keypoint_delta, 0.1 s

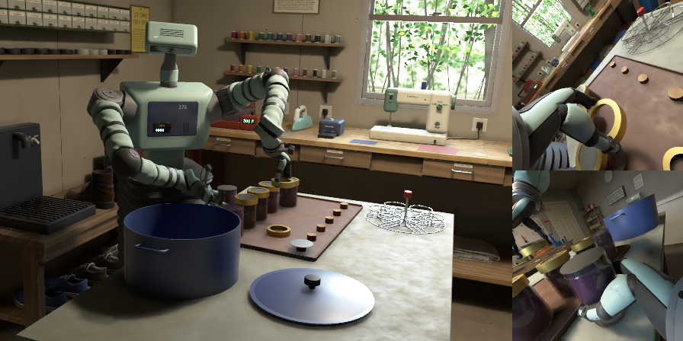R -64 534 1772, 94 34 -10, -10 0 -99, 55, tips 13 8 104, 20 76 105, 5 76 105. L 102 423 1694, 0 100 -1, -43 0 -90, 66, tips 13 0 106, 20 -81 107, 5 -78 106. Base. Camera 571, 1 23 97, 100 -5 0

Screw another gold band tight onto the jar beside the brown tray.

R500500499498500486501500516t501529494i499489500m500485498 L476500509528500510471499496t499476499i499509501m500517498 B500500500
